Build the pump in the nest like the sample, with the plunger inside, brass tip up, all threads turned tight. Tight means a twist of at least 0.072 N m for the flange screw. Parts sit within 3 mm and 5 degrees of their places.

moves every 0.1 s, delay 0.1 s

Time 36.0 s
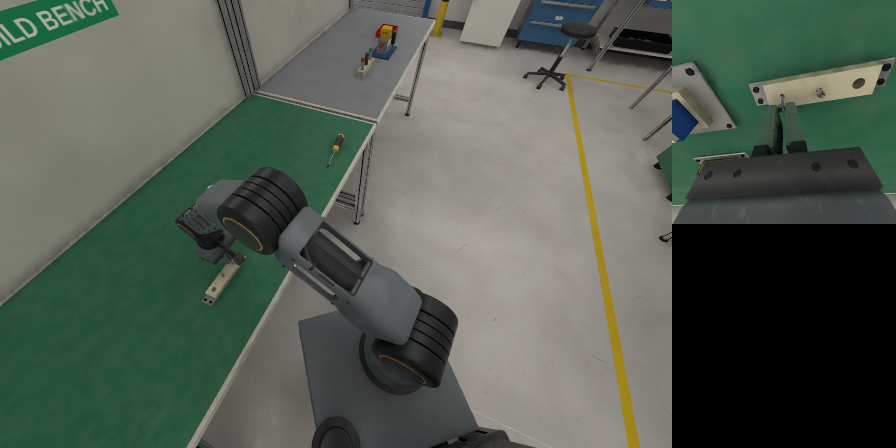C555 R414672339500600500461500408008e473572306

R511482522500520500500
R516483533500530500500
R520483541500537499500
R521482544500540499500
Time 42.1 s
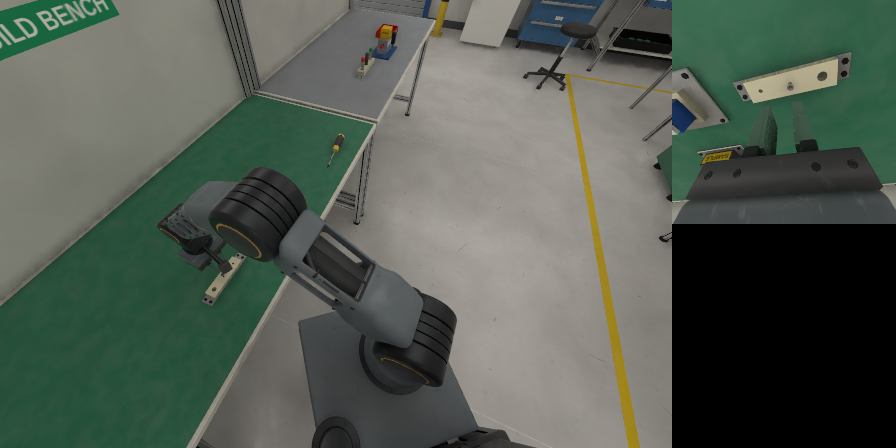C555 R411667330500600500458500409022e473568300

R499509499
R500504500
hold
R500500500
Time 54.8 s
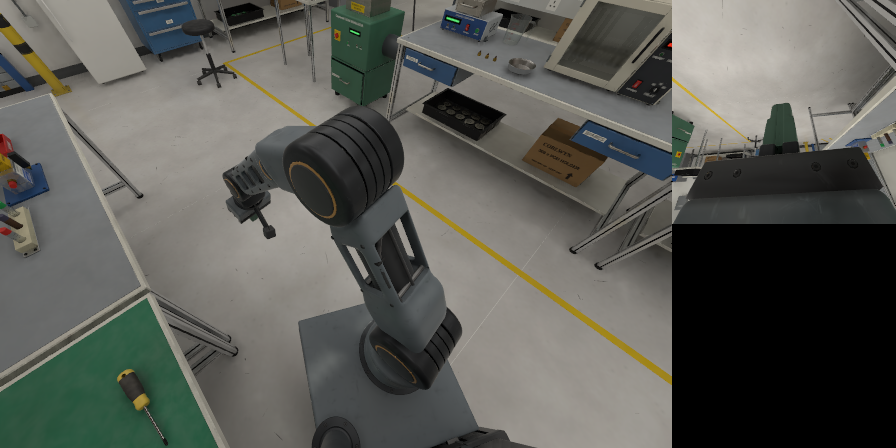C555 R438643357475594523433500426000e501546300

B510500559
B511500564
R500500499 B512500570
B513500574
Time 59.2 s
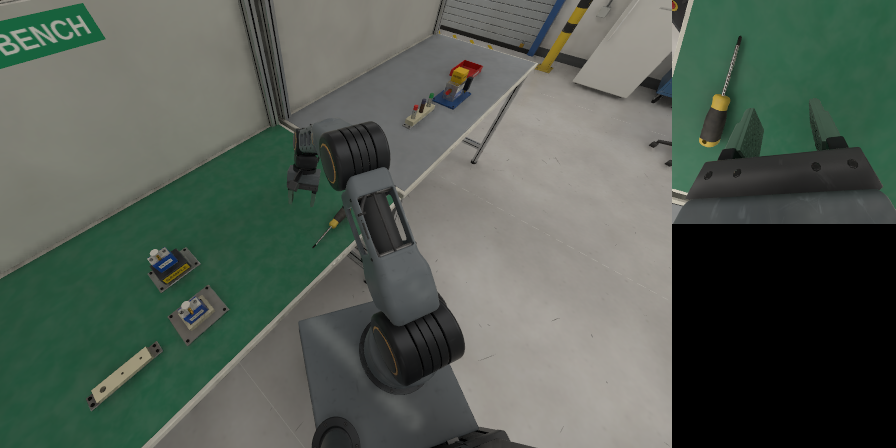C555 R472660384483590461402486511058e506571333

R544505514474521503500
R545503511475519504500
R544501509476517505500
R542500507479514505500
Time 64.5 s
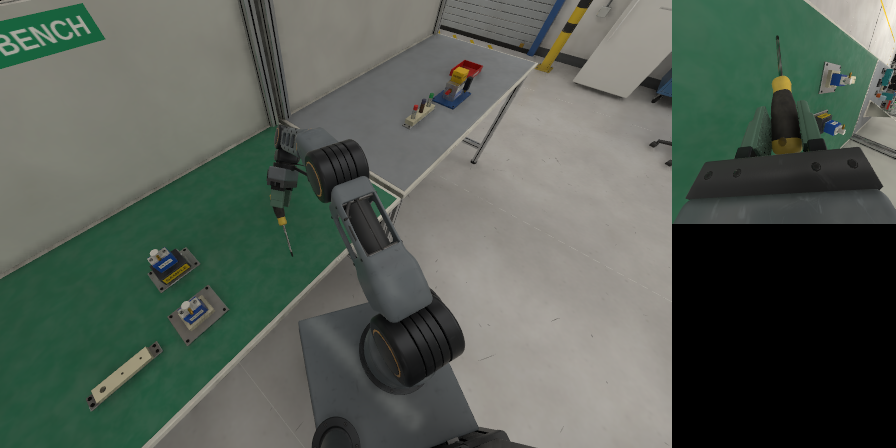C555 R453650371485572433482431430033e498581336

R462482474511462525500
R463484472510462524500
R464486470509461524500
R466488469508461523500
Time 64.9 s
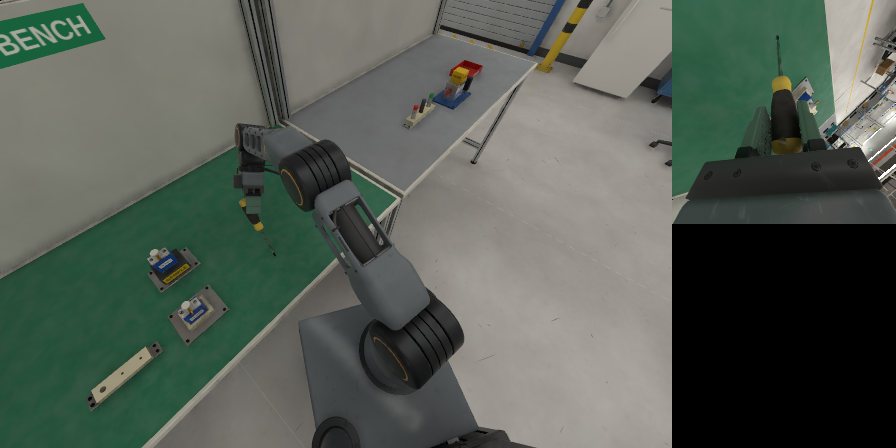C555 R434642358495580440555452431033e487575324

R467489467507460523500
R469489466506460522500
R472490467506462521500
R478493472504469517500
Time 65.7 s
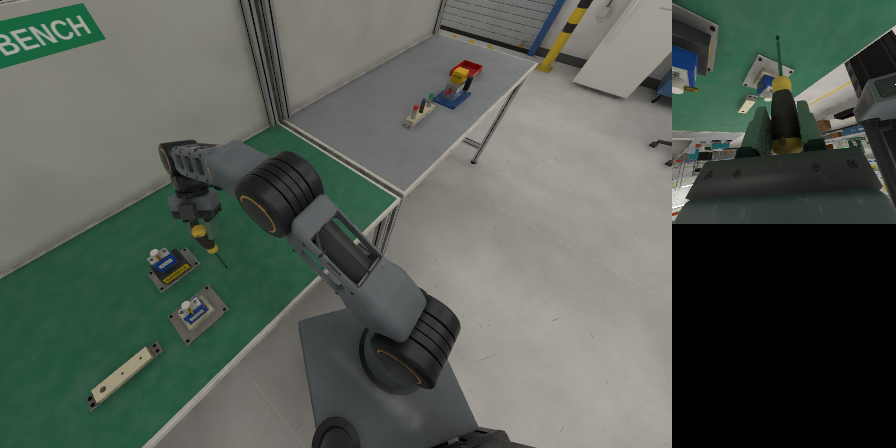C555 R414637335502588452600500504033e479570311

R500513500
R500508500
hold
hold
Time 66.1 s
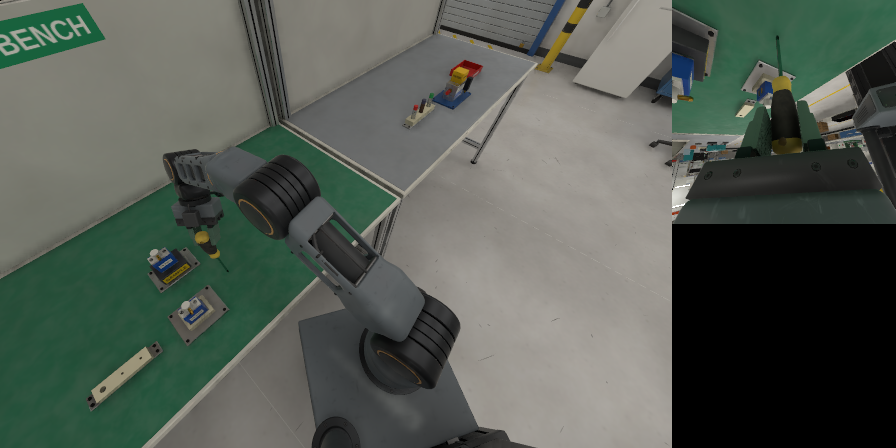C555 R414643335503588452600500506032e477572312

R501500500500500500507
R500501500
R500501501502500500500
R500501501505500500500
R500502502509500500500
R500502502512500501500
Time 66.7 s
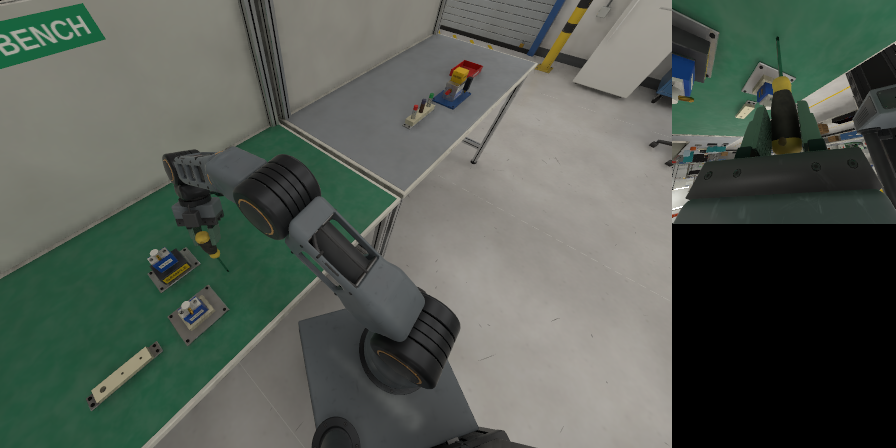C555 R414643335502589455600500506033e478571311

R500502502515500501500
R500502501516500501500
R500502501515500500500
R500502502514500500500
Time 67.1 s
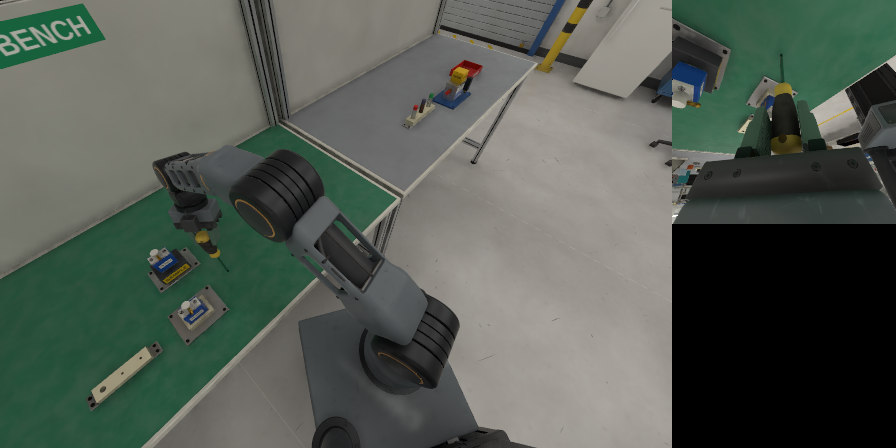C555 R414643336501597474600501506033e479564306

R500503502512500501500
R500502501510500501500
R501502500506500500507
R500503500504500500500
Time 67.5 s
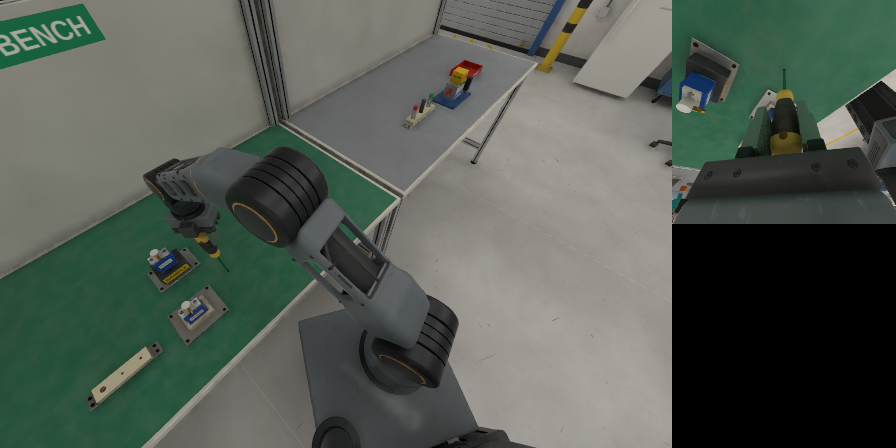C555 R414643337500600491600501506032e481560302

hold
R500503500
hold
hold
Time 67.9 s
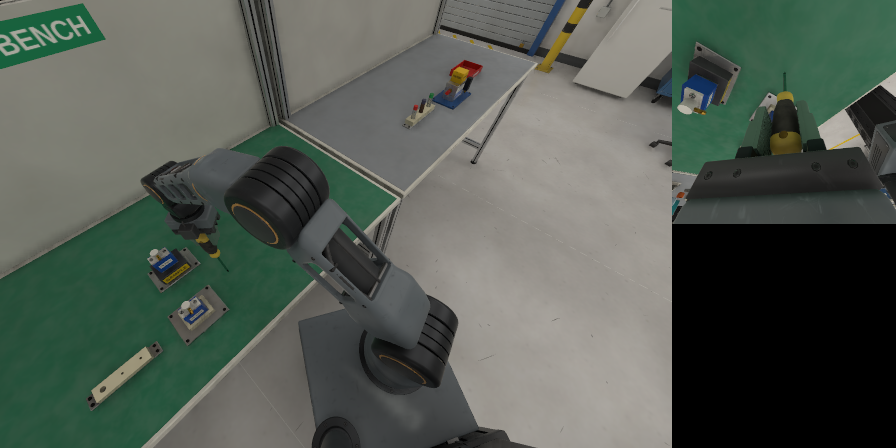C555 R414643337500600495600501506032e481559301

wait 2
R500494500500500500490
R500485499500499500500
R497480493500495500500
R494481486501488500500
R489481476501479501500
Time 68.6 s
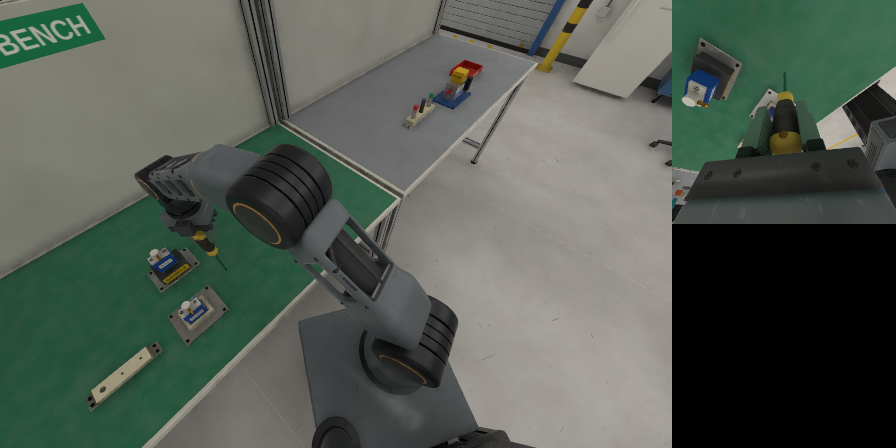C555 R413638335500600495600500509031e482558300

R485479466501471501500
R483478460501467501500
R481478458501464501500
R482478459501465502500
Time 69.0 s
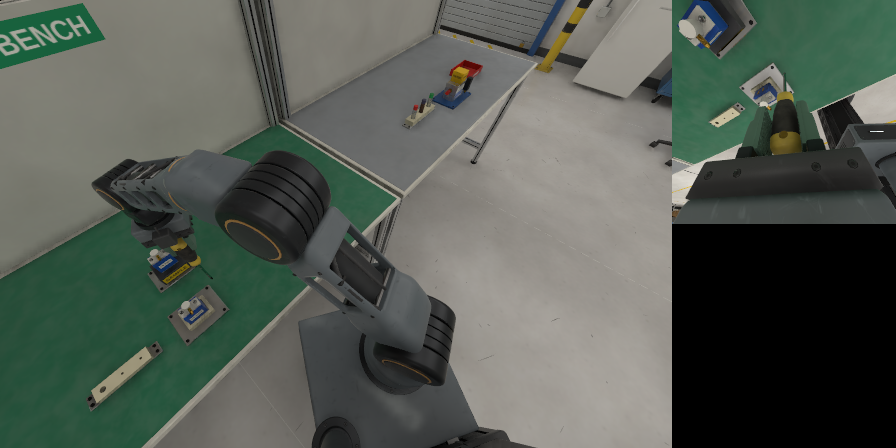C555 R408629322501600497588501547031e482555293

R483478461501467502500
R487483468501473500500
R490490477501480500500
R494500487500489500500
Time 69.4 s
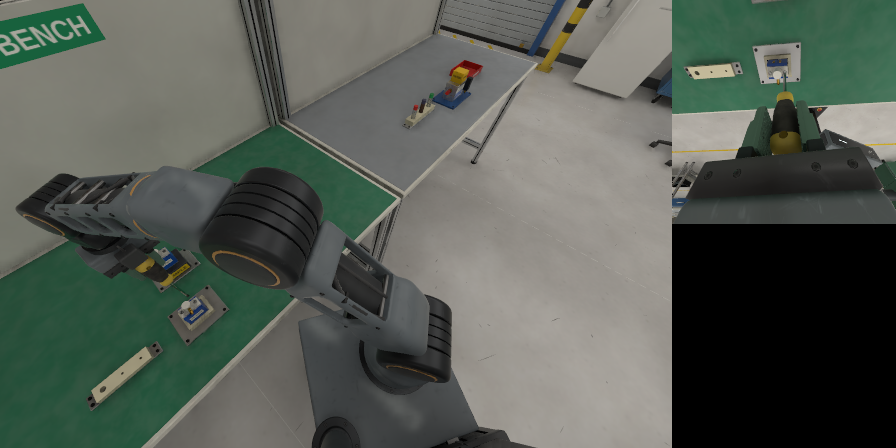C555 R400620305500600499556500583031e481554285

R498507494500495500500
R499507499
hold
hold
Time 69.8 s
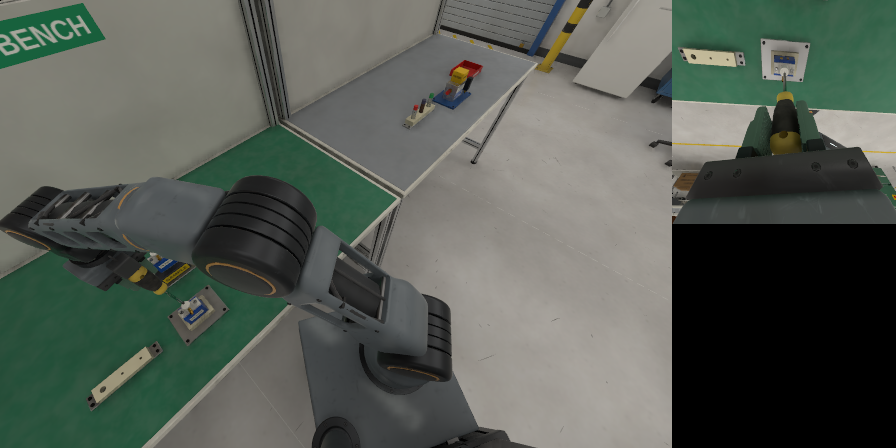C555 R399621301500600500546500589031e480555284

hold
R500500500
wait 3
R506500504
R511501508
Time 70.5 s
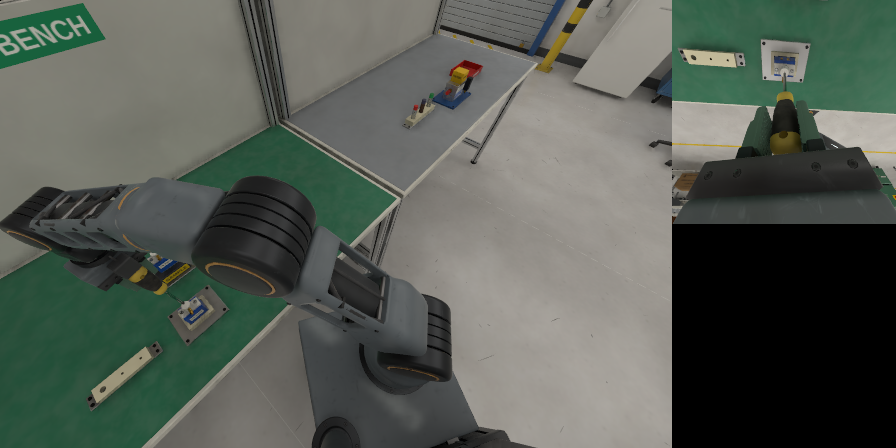C555 R399622302500600500546500589031e480555284

R511505508
R506510505
R503510502
R501508500
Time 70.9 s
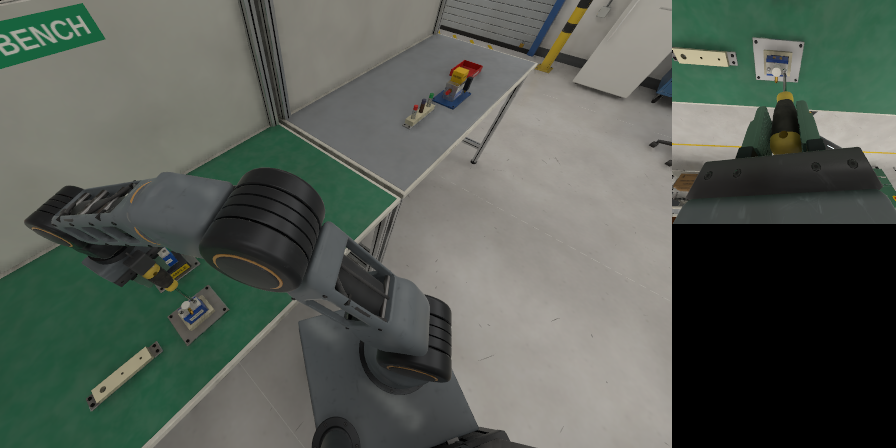C555 R403625305500600500546500589031e482553285

R501507500
R500506500500503500500
R502503501500522499500
R503504502500543499500
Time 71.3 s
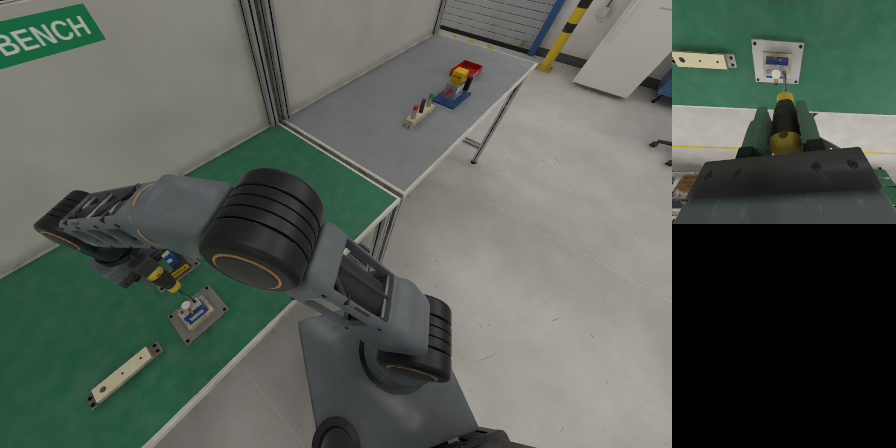C555 R403626305500600500557500582031e481553285

R504504502500554499500
R504504501500556499500
R504504500500555499500
R504504500500556499500
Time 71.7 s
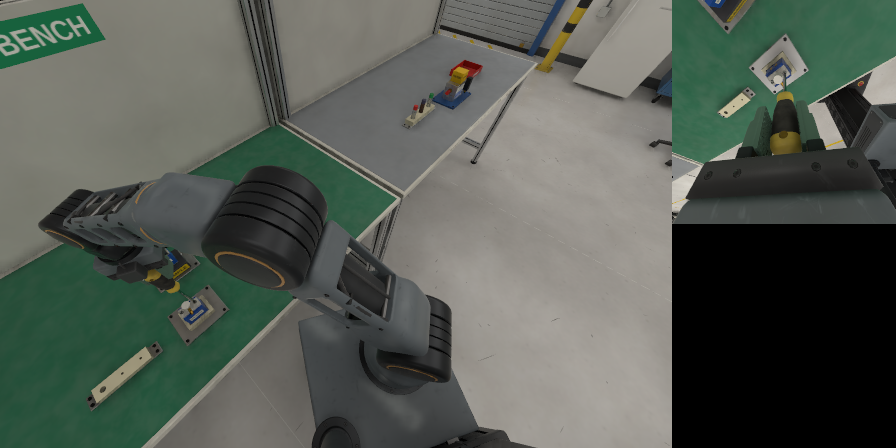C555 R404626305500600501597500526031e482552285

R504504499499556500500
R504504498499555500500
R503504497500555500500
R502504497500555499500
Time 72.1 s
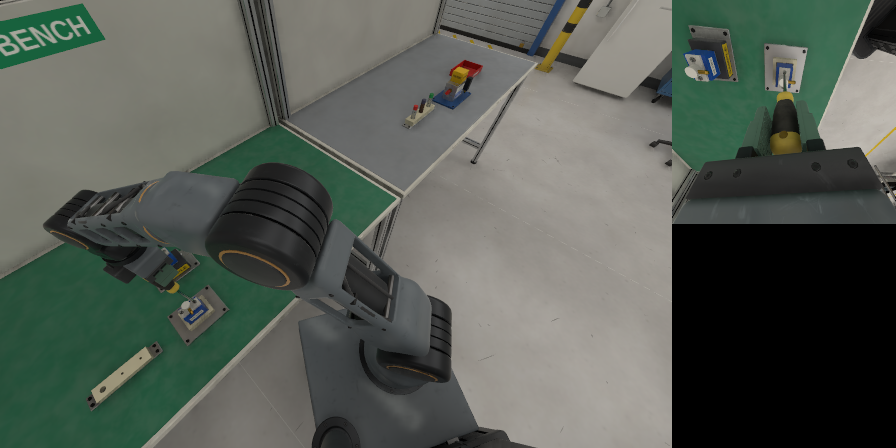C555 R406627305499600501584501446031e484551285

R501504497499555500500
R501504497499555500500
R500504496500555500500
R499504496500556500500
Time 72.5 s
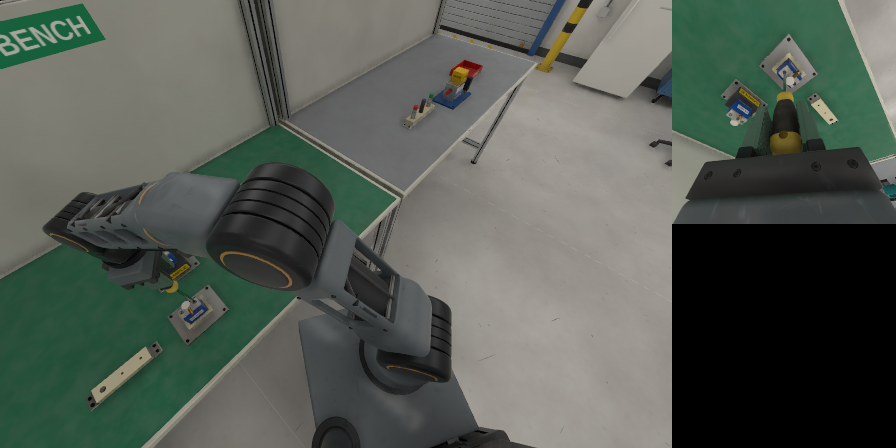C555 R406627304500600500518500402031e484551284

R499504496500555500500
R498504496500555500500
R497504497500556500500
R497504498500555500500
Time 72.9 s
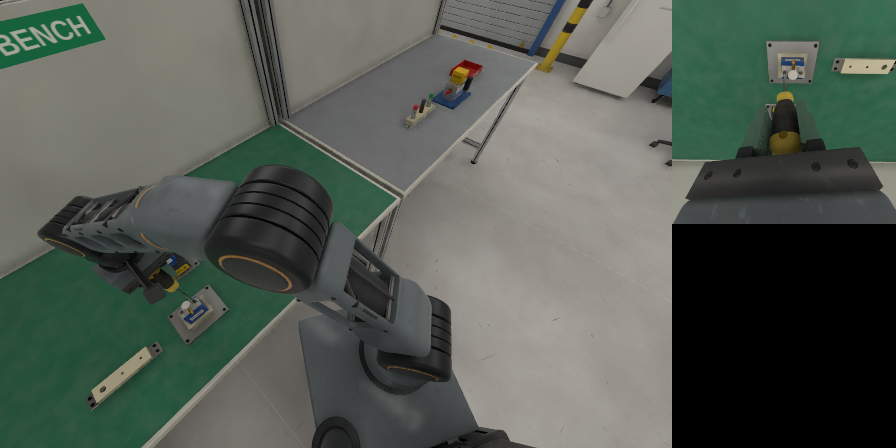C555 R406627302500600501440501420031e484551284

R496504499500555500500
R496504499500555500500
R496504500500556500500
R496504501500556500500
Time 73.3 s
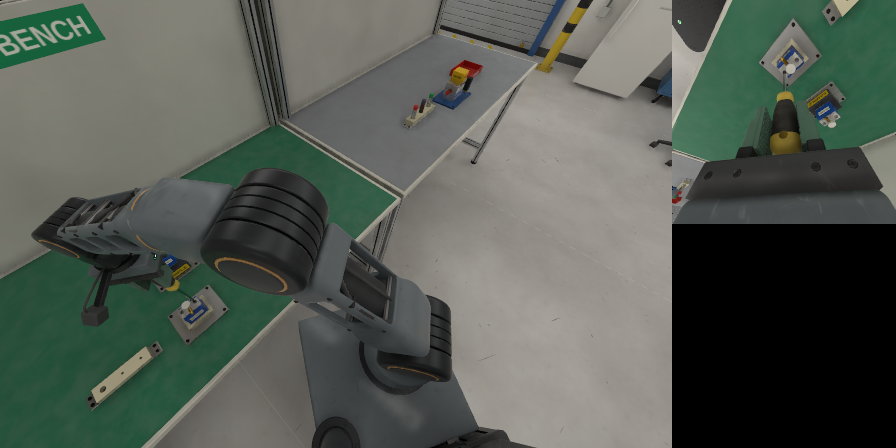C555 R404627301501600500401501489031e483552283

R496504502500556500500
R497504502501555500500
R498504503501555500500
R498504504500555500500
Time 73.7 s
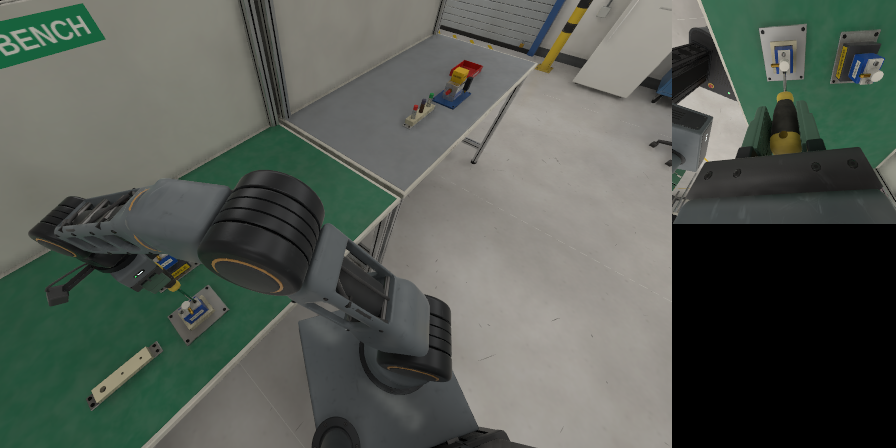C555 R403627302500600500424500566031e482553284

R499503505500556500500
R499503504501552500500
R500503502501533499500
hold
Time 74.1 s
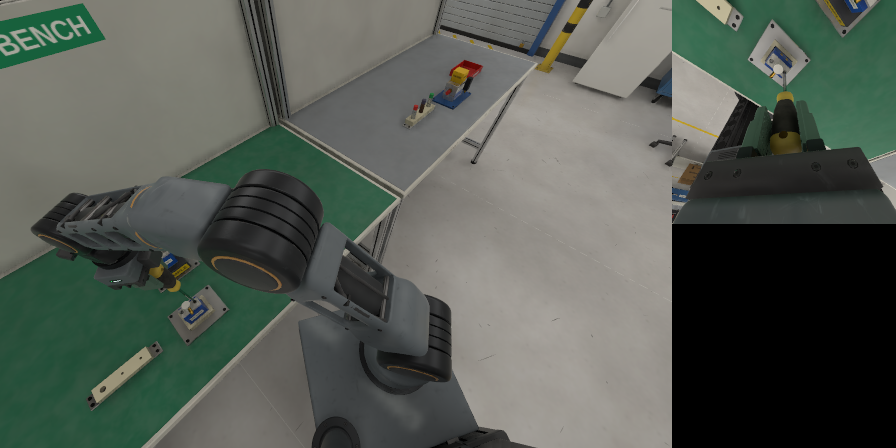C555 R402627303500600500490500600031e481553285

R500503501500502500500
hold
hold
R500499500501498500500
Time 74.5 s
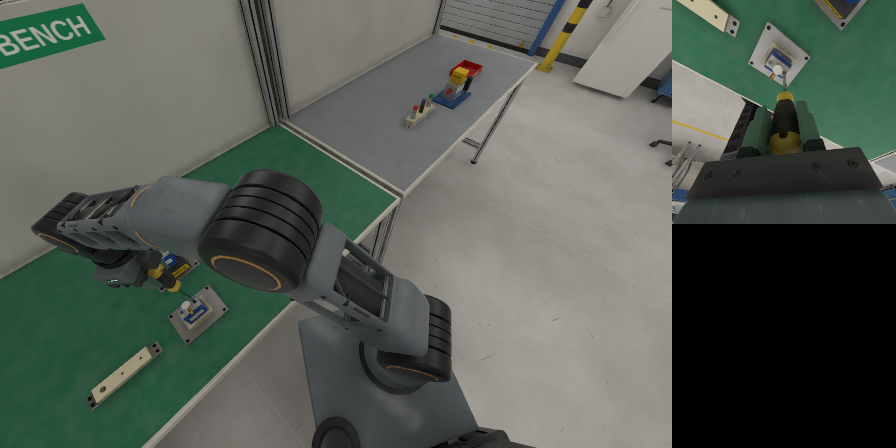C555 R402627304500600500495500600031e481553285

R500495499501493500500
R500494498500474500500
R501497497500454500500
R502499497500445500500
